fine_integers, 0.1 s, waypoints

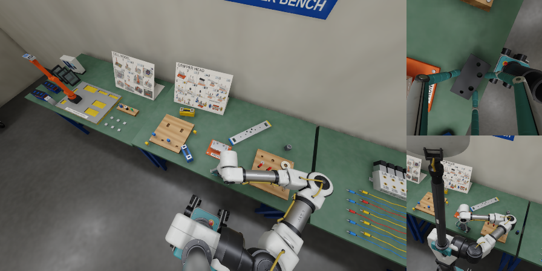R 364 11 27, 0 1 -100, -98 18 0, 61, tips 0 -45 199, 28 19 198, -26 18 198. Base. Camera 114 21 972, 43 20 -88, 41 -91 0
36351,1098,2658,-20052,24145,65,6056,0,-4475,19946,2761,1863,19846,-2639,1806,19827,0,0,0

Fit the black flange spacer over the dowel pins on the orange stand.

38521,2136,8417,-10503,29576,16,4576,0,-2256,19612,2214,258,19546,-2129,117,19527,-10,-48,0
